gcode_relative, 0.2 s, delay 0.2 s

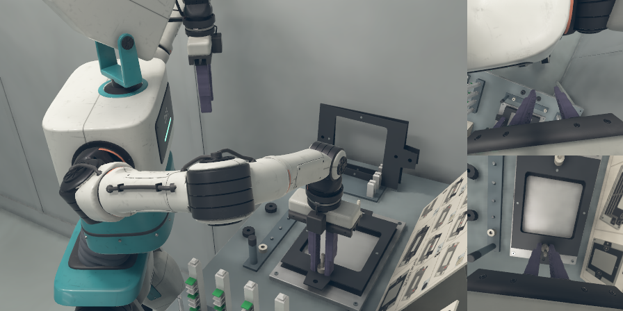R 461 -182 31, 0 0 -100, 86 -51 0, 19. L 225 120 269, 0 0 -100, 0 100 0, 48. Base. Camera 348 -1000 828, -5 84 -53, 100 2 -6

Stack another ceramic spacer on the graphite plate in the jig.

T1 G91 G1 X-0.3 Y0.4 Z0.1 A0.0 B0.0 C0.0 S32.0
